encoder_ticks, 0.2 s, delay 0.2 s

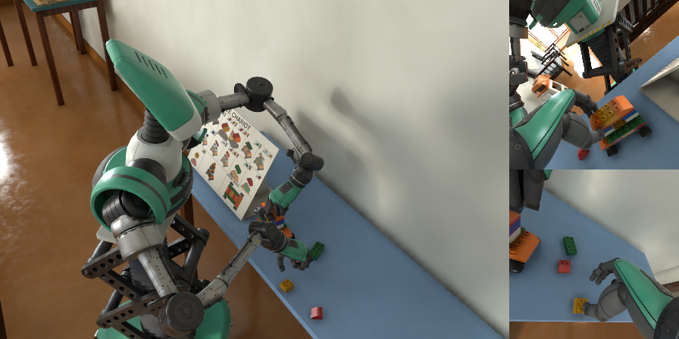R joints 54 40 -67 118 33 -71 45, 462 -40 80, 0 -1 -100, 90 43 0, 44, tips 15 17 124, 23 76 126, 6 76 125, -10 40 66, -21 39 59. L joints 96 51 -104 101 125 -78 -98, 385 143 116, -1 -1 -100, 77 64 -1, 26, tips 15 -25 124, 24 -66 125, 6 -66 125, -10 -43 56, -22 -42 51. Torso joints 244. Base. Camera 519 -1072 1285, -14 77 -63, 98 20 3
2663,2509,1288,3385,2420,1238,2562,44,15,17,124,23,76,126,6,76,125,-10,40,66,-21,39,59,3142,2623,866,3197,3473,1159,932,26,15,-25,124,24,-66,125,6,-66,125,-10,-43,56,-22,-42,51,244,0,0,2048

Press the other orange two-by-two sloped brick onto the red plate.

2663,2509,1288,3385,2420,1238,2562,57,15,10,124,23,83,126,7,83,125,-10,40,65,-22,40,59,3142,2623,868,3197,3474,1157,933,28,15,-24,124,24,-67,125,6,-67,125,-11,-43,56,-21,-41,52,244,0,0,2048
